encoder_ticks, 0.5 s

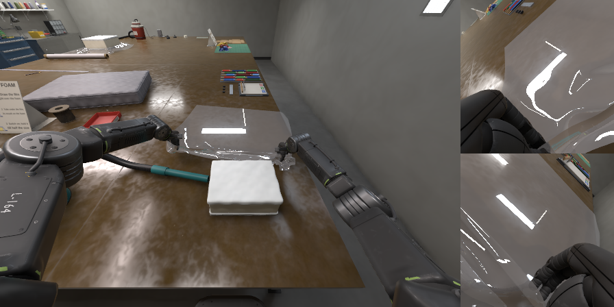R joints 56 26 -47 53 39 -54 19, 705 -259 13, 0 0 -100, 100 -1 0, 30, tips 13 17 105, 18 62 106, 4 58 105, -11 56 102, -24 55 92. L joints 93 32 -118 59 83 -37 37, 708 258 80, 0 0 -100, -100 1 0, 0, tips 13 -31 106, 14 -41 105, 4 -40 106, -11 -38 102, -23 -40 92. Torso joints 753. Base. Head 0 43. Camera 138 0 569, 73 0 -68, 0 -100 0
2683,2344,1511,2649,2495,1433,2268,30,13,17,105,18,62,106,4,58,105,-11,56,102,-24,55,92,3106,2417,711,2722,2993,1631,2469,0,13,-31,106,14,-41,105,4,-40,106,-11,-38,102,-23,-40,92,753,0,0,2048,2048,2537

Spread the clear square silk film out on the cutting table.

2682,2345,1511,2650,2495,1433,2269,11,13,26,105,18,50,106,4,48,105,-11,45,102,-23,45,92,3106,2417,711,2722,2994,1630,2468,0,14,-52,97,16,-30,101,4,-34,103,-11,-38,102,-23,-41,92,753,0,0,2048,2050,2537
